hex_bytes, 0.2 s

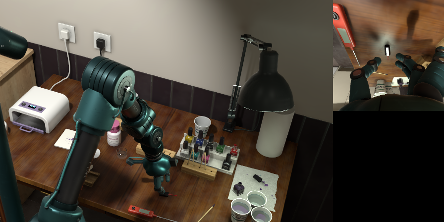R 65 1237 1113, 25 97 2, 16 -7 99, 35, tips 0 -28 144, 35 102 129, 12 26 147, -12 25 147, -35 102 129. Camera 1299, 4 63 78, 100 -6 0

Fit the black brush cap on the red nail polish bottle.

8157FF8B67FA8017E1BE98008108008008008008007F28018007EE800800800800
